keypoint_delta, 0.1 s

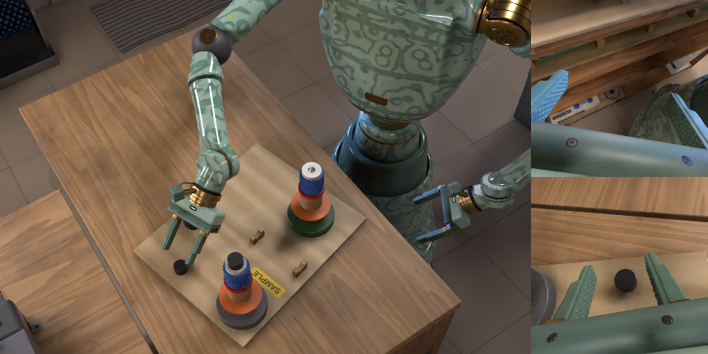R -238 1255 736, -44 64 -62, -82 -1 57, 56. L 338 1459 936, -78 63 2, 6 4 100, 110. Base. Camera 2196, -3 80 60, 100 4 0

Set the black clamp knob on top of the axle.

R500501500 L500500500
